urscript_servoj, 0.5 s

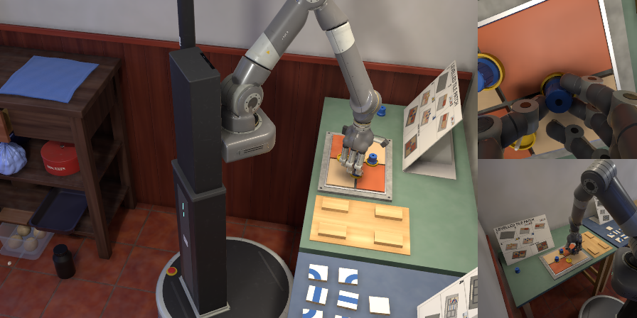R joints -15 38 -43 128 40 39 71, 443 -162 57, 0 0 -100, -84 -54 0, 18, tips 0 -20 175, 30 12 178, 0 21 178, -30 -2 172. Torso joints 823. Base. Camera -595 -1475 1390, 31 71 -63, 92 -40 1
servoj([-0.2667, 0.6573, -0.7547, 2.2266, 0.6992, 0.6733, 1.2425])
rq_move(226)
set_thumb([0.000, -0.020, 0.175])
set_index([0.030, 0.012, 0.178])
set_middle([0.000, 0.021, 0.178])
set_ring([-0.030, -0.002, 0.172])
set_torso([0.823])
set_base([0.000, 0.000, 0.0000])

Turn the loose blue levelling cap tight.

servoj([-0.4590, 0.8298, -0.9954, 2.1928, 0.8678, 0.8941, 2.0704])
rq_move(250)
set_thumb([0.000, 0.001, 0.166])
set_index([0.030, -0.003, 0.172])
set_middle([0.000, 0.006, 0.173])
set_ring([-0.030, -0.003, 0.172])
set_base([0.000, 0.000, -0.0001])
